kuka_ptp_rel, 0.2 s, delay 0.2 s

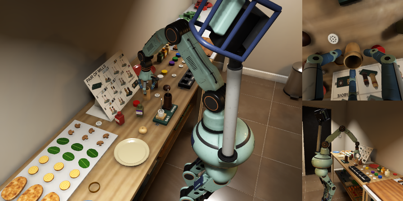R joints 35 34 99 6 42 -72, 416 -293 79, 0 1 -100, 84 54 1, 65, tips 0 -40 147, 35 20 147, -36 20 147. Torso joints 294. Base. Camera 86 1043 1088, 17 -76 -63, -98 -21 -1

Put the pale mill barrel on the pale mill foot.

PTP_REL {A1 -0.04, A2 0.37, A3 0.10, A4 0.05, A5 -0.50, A6 -0.04}
GRIP(49.7)
SET_thumb({thumb_x 0.0, thumb_y 3.2, thumb_z 0.0})
SET_index({index_x -2.9, index_y -1.7, index_z 0.0})
SET_middle({middle_x 3.0, middle_y -2.1, middle_z 0.0})
